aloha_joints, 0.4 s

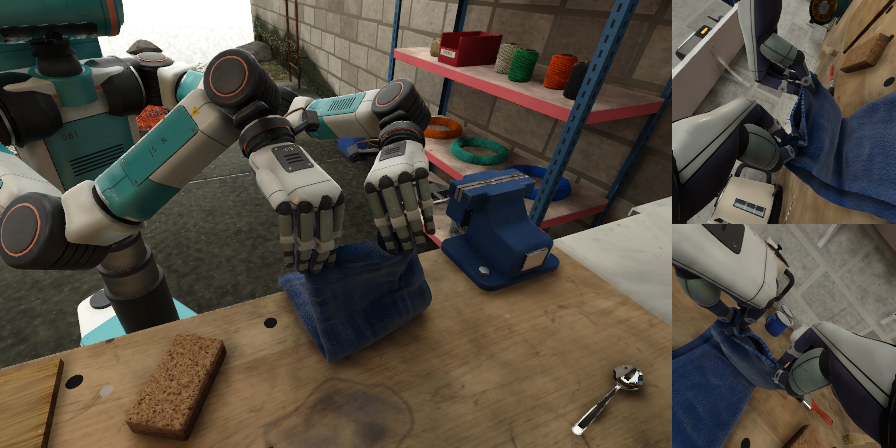R joints 82 4 -42 75 4 -101 46, 730 -59 292, 23 -16 -96, 92 -30 27, 0, tips 17 40 123, 21 55 121, 4 51 123, -12 48 120, -28 50 106. L joints 89 12 -41 38 98 -61 -80, 794 21 288, 50 -38 -78, -6 89 -46, 0, tips 18 -40 123, 22 -54 121, 3 -47 123, -13 -47 119, -28 -50 106. Torso joints 275. Camera 914 -319 566, -44 69 -58, 84 55 2
[1.552, 0.206, -0.717, 0.671, 1.712, -1.068, -1.397, 0.00, 0.018, -0.040, 0.123, 0.022, -0.054, 0.121, 0.003, -0.047, 0.123, -0.013, -0.047, 0.119, -0.028, -0.050, 0.106, 1.434, 0.078, -0.740, 1.309, 0.075, -1.758, 0.804, 0.00, 0.017, 0.040, 0.123, 0.021, 0.055, 0.121, 0.004, 0.051, 0.123, -0.012, 0.048, 0.120, -0.028, 0.050, 0.106, 0.275]

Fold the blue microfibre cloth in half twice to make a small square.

[1.545, 0.259, -0.750, 0.655, 1.799, -1.298, -1.561, 0.00, 0.021, -0.079, 0.098, 0.018, -0.030, 0.109, 0.006, -0.035, 0.116, -0.013, -0.048, 0.119, -0.028, -0.049, 0.107, 1.361, 0.059, -0.784, 1.430, 0.053, -1.879, 0.880, 0.00, 0.022, 0.078, 0.098, 0.019, 0.031, 0.110, 0.005, 0.039, 0.117, -0.012, 0.048, 0.120, -0.028, 0.050, 0.106, 0.275]
